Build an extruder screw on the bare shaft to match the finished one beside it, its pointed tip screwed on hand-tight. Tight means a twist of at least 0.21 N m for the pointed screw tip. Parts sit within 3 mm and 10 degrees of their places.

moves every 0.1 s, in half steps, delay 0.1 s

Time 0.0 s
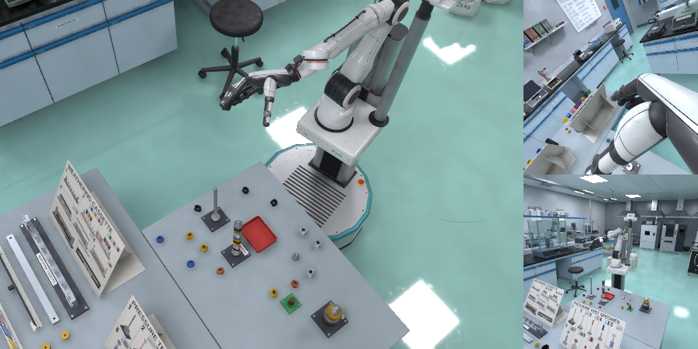C557 R513817515461549422414511550136t521485675i530648677m506649678r482650673l460647646e642786622

hold
R500484500
R500458500
R500432500
R498414500
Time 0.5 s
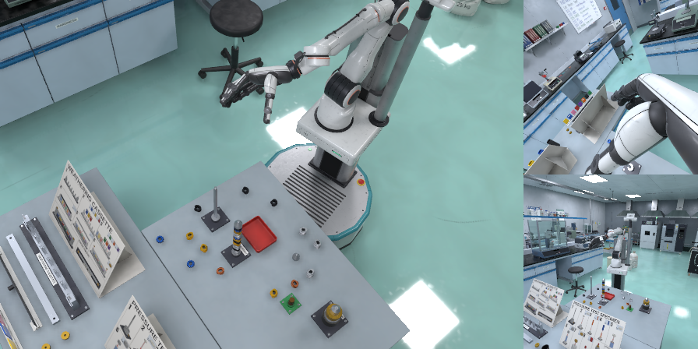C557 R513811515461548422414510550136t521485675i530648677m506649678r482650673l460647646e642786622

R498406500
R500400500
R500400500
R500402500
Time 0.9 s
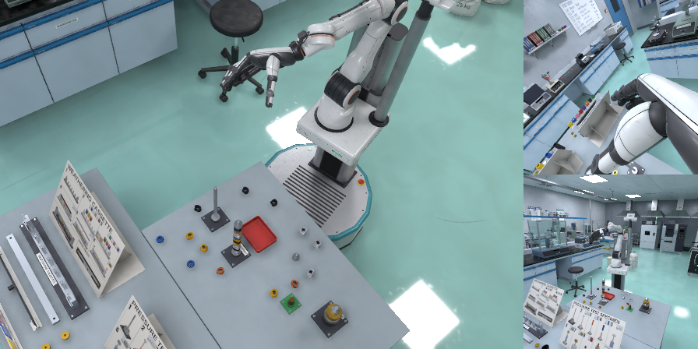C557 R513787515461549422414511550136t521484675i530648677m506649678r482650673l460647646e639784620

R498400500
R498402499
R498402499
R500400500
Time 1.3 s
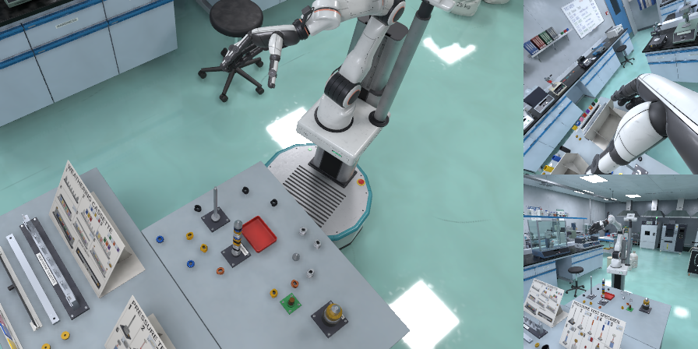C557 R512766515461549422414511550136t521484675i530648677m506649678r482650673l460647646e634780615

R500400500
R500400500
R498424499
R498460500
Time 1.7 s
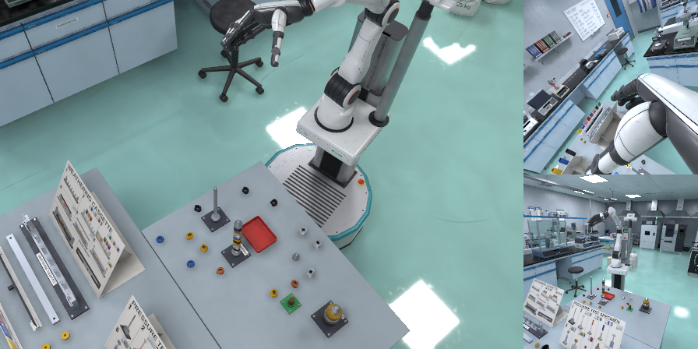C557 R513747515461549422414511550136t521484675i530648677m506649678r482650673l460647646e629778609

R498500500
R500530500
R500534500
hold
